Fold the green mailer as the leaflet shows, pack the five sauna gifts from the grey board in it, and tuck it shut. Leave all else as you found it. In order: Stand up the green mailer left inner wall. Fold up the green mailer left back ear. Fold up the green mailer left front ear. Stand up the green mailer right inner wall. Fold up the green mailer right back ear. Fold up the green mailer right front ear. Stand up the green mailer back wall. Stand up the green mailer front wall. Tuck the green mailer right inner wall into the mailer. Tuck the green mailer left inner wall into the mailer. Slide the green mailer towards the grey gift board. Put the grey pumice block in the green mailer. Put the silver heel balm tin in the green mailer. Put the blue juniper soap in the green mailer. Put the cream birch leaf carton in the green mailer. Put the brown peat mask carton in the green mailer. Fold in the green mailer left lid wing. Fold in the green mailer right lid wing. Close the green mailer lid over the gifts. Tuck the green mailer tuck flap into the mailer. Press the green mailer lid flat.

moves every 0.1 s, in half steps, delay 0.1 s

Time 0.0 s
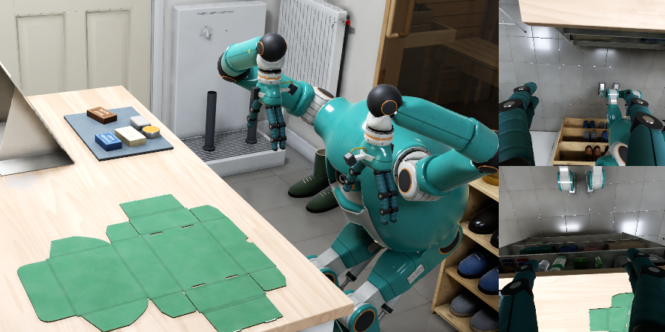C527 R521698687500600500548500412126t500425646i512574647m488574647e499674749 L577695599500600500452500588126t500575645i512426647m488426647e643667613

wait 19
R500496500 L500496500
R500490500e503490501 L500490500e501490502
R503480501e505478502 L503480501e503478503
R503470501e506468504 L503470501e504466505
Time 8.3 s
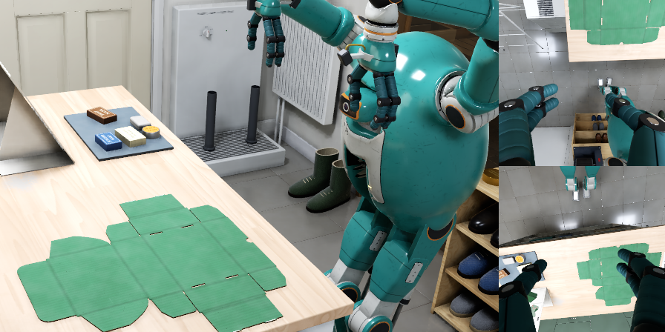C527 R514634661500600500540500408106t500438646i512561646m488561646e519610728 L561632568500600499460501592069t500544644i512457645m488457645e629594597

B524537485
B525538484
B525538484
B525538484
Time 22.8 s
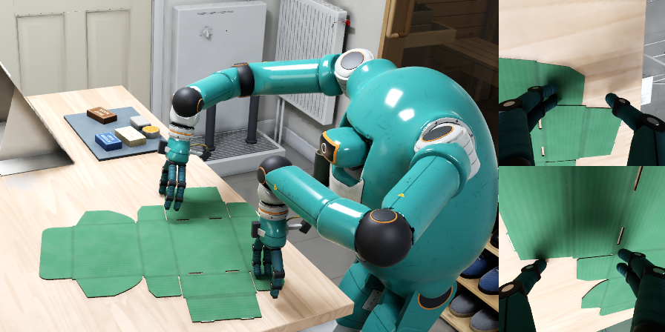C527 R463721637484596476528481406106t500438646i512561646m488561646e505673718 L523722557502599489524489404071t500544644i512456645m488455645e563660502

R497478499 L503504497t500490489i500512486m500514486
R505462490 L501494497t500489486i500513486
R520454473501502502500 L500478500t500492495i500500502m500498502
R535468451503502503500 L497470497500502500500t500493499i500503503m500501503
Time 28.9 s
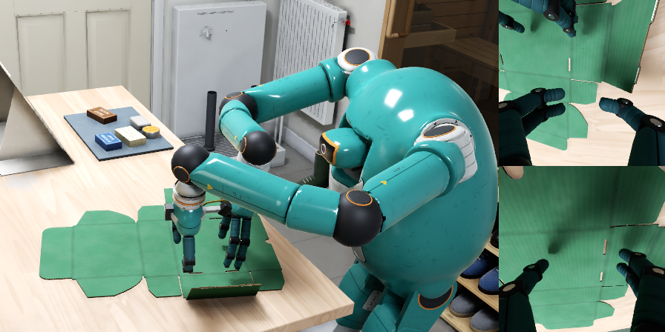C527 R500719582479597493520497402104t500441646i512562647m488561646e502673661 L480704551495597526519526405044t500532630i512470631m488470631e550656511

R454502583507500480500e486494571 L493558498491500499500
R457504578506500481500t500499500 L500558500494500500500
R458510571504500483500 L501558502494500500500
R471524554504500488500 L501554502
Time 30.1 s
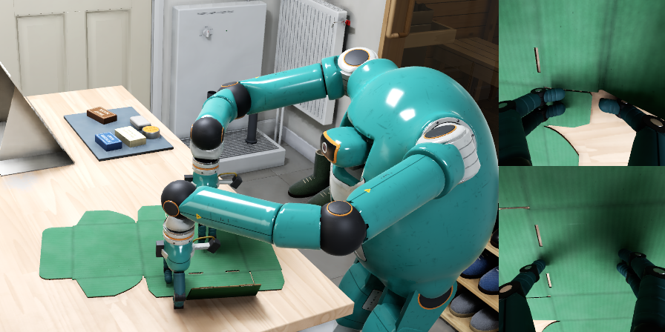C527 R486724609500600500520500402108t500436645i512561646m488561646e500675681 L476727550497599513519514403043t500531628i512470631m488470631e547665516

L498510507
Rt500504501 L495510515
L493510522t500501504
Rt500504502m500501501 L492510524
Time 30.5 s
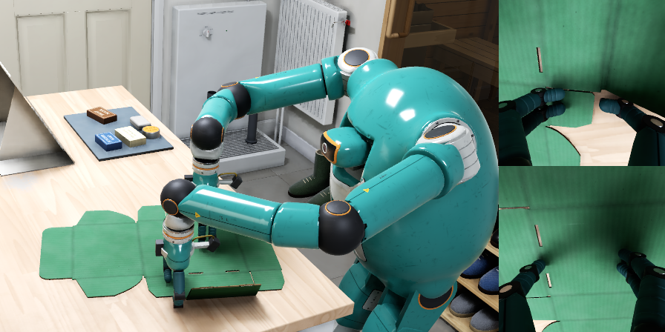C527 R486724609500600500520500402108t500436645i512561646m488561646e499675681 L476727551497599513519513403044t500531628i512470631m488470631e546665517

Rt500505502 L493502520497502499500t500500504
L495488515489502498500
L495476515482500496500
Rt500506502 L494464519475500496500t500496500
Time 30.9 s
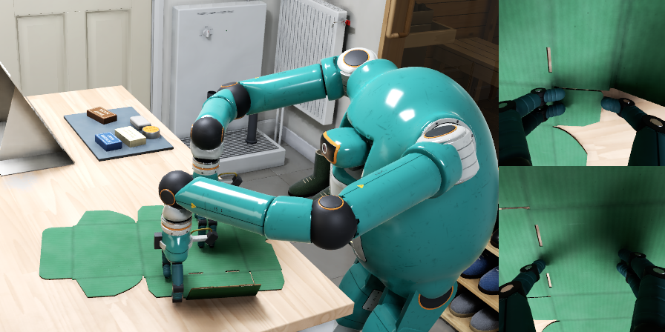C527 R486724609500600500519500402108t500436645i512561646m488561647e499675681 L475726554499600508519508402047t500535632i512470631m488470631e543664519

L493462522480502497500t500494499
L492466524495502498500t500493498
L492472524511500502500t500492497
Rt500506501i500499501 L493478522527500505500t500491496e513496478
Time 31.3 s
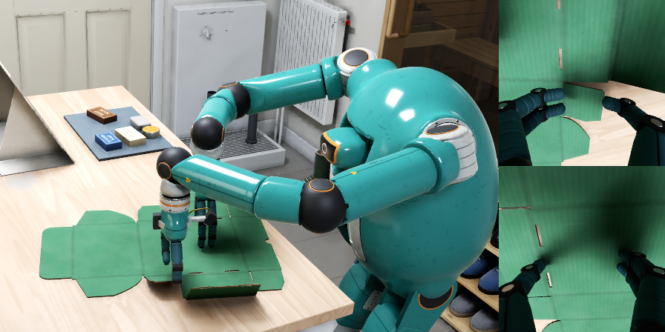C527 R486724609499600500519500402108t500437646i512561647m488561647e499675681 L474719557501600495519495402049t500536633i512470631m488470631e539659524

L495482521539502507500t500489495e523504470
Rt500507501m500501500 L493482526541502506500t500489495e524514472
L493482537543502505500t500488496e518518480
L490490542543500505500t500491498
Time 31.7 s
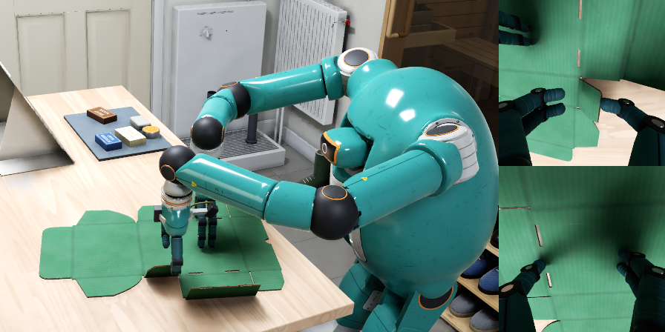C527 R486724609499600500519500402108t500437645i512561647m488561647e499675682 L473712561496598521519522404043t500530627i512470631m488470631e543659519

Ri500499500 L488496547540500504500
Rt500507501 L487508552537500501500t500501503
Ri500498500 L488522558527500498500t500504505
L487530563514500497500t500505504
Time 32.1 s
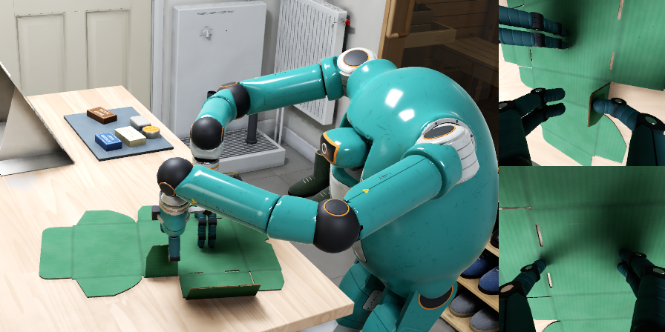C527 R485724609500600500519500402108t500437645i512562646m488562647e499675682 L471712572493588547518547414037t500524627i512470631m488470631e545665518

Rt500507502m500499500 L488538558501500497500t500505503
L490542542495500498500t500506502
Ri500497501 L493538526492500496500
Rt500508502 L495532515493502498500t500504501
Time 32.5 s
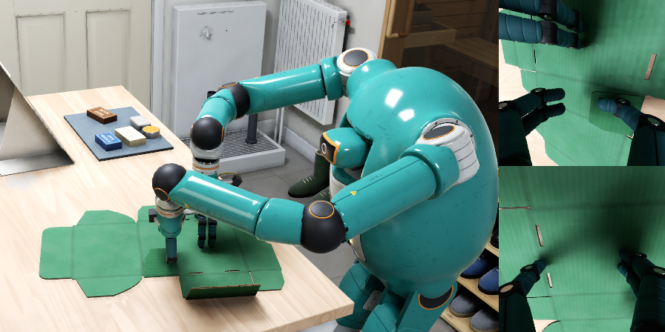C527 R485724609499600500519500402108t500437645i512562646m488562646e499675681 L469718582495588548519548414041t500529630i512470631m488470631e540670525

L498510501491502499500
Ri500497501 L502478482490500502500t500502500
L503446463490500502500
L507424444487500500500e510444469
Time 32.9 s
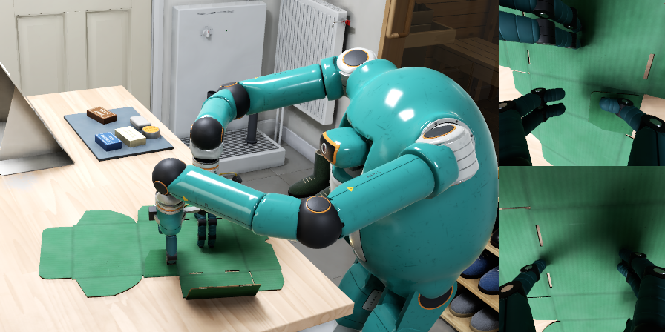C527 R485724609500600500519500402108t500437645i512562646m488562646e499675681 L470718581496591541519541411045t500532630i512470631m488470631e539669526

Rt500509502i500496501m500499501 L509430439485500501500t500499499e512444470
L509448443487500500500t500498499
Rm500498501 L505468462491500499500
L500488483
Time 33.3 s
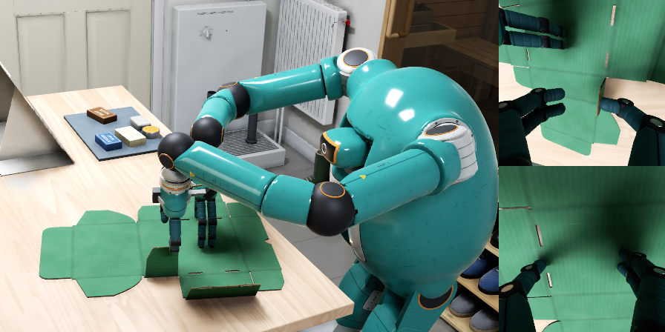C527 R485724609500600500519500402108t500437645i512562646m488562646e499675681 L472705570494595532518533407045t500532630i512470631m488470631e542658520

hold
L497502499
Ri500495501
Rt500510502
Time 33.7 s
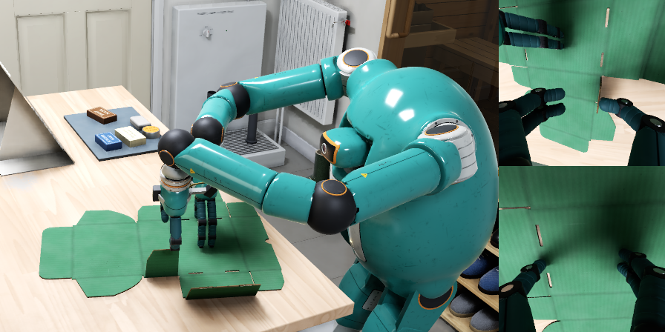C527 R485724609499600500519500402108t500437645i512562646m488562647e499675681 L472703568495595530519531407044t500531629i512470631m488470631e542657519

L519504495
L555504488497500499500
L585504481496500500500
L601506479493500498500
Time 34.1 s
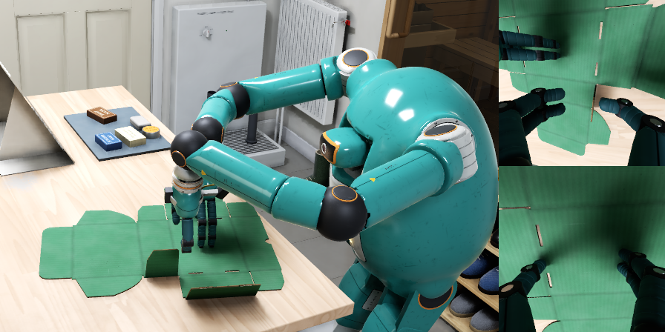C527 R485724609499600500519500402108t500437645i512562646m488562647e499675681 L481703566495596529519529406044t500531629i512470631m488470631e546657515

Rm500497501 L606506480493502498500
L605504478495502498500e574482447
Rt500511502 L605506478495500498500e575478450
Ri500495502 L603508478494500496500e574478457
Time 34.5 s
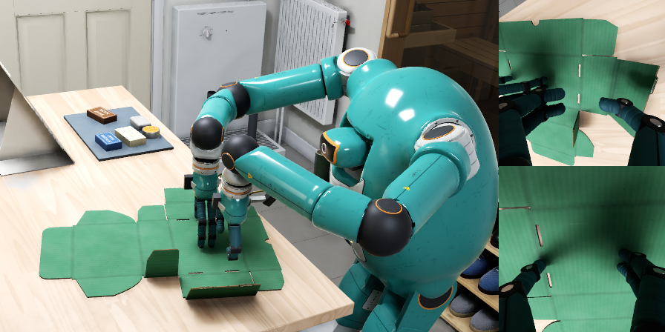C527 R485724609499600500519500402107t500437645i512562646m488562647e499675681 L504704562495597524518524405044t500531629i512470631m488470631e562655502

L584524484494500496500
L550542490493500498500
Ri500494501 L522562496492500496500
L504568499492500496500
